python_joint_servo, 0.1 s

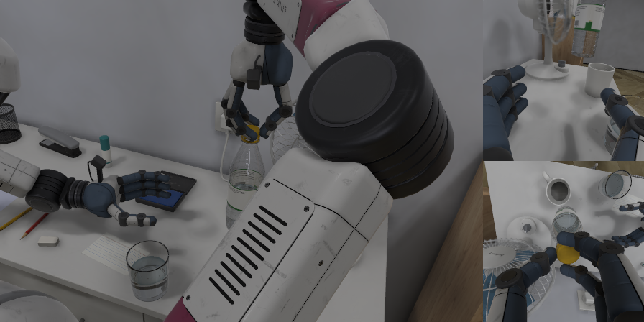R joints 161 26 55 73 134 97 113, 620 -204 349, 0 1 -100, -22 97 1, 25, tips 0 -16 145, 23 2 142, 0 26 148, -23 1 141. L joints 119 37 48 101 -114 40 109, 629 -2 120, 24 -97 0, -97 -24 0, 95, tips 0 58 145, 23 -55 147, 0 -55 147, -23 -55 147. Torso joints 107. Camera 52 -351 660, 81 24 -54, 32 -95 6
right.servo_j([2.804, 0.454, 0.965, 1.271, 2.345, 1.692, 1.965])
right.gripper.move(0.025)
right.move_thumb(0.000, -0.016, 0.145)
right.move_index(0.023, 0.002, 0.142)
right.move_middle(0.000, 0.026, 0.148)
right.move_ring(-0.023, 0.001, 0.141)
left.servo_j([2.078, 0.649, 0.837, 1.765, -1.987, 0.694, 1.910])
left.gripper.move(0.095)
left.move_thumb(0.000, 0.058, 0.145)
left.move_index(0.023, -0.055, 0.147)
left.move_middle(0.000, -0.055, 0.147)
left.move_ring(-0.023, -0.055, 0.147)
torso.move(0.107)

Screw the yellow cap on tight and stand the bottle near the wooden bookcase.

right.servo_j([2.842, 0.538, 0.941, 1.300, 2.317, 1.730, 1.914])
right.gripper.move(0.009)
right.move_thumb(0.000, 0.002, 0.137)
right.move_middle(0.000, -0.008, 0.134)
right.move_ring(-0.023, 0.002, 0.142)
left.servo_j([2.121, 0.696, 0.787, 1.792, -2.027, 0.729, 1.943])
left.gripper.move(0.096)
left.move_thumb(0.000, 0.057, 0.145)
left.move_index(0.023, -0.056, 0.146)
left.move_middle(0.000, -0.056, 0.146)
